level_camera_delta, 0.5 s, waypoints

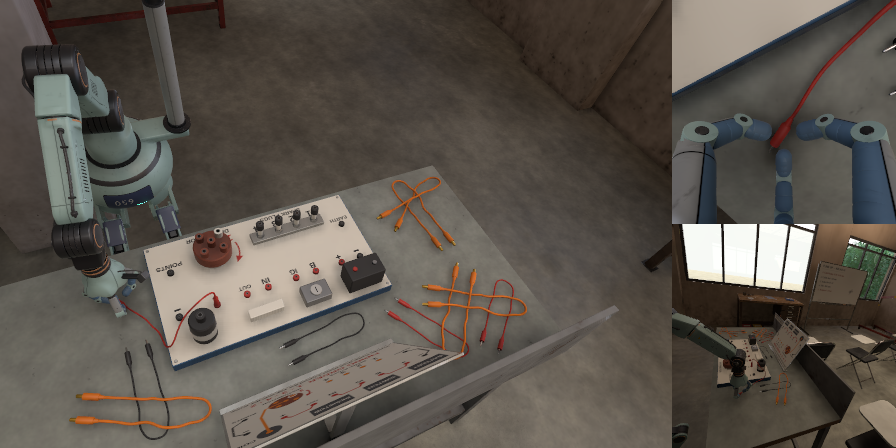R -420 1031 520, 6 100 -3, -49 0 -87, 29, tips 0 -23 133, 20 11 133, -19 11 133. Base. Camera 1047, 8 79 61, 99 -10 0

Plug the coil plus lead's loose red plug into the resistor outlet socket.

R503513497502500507499i499500500m500500500 B500500500
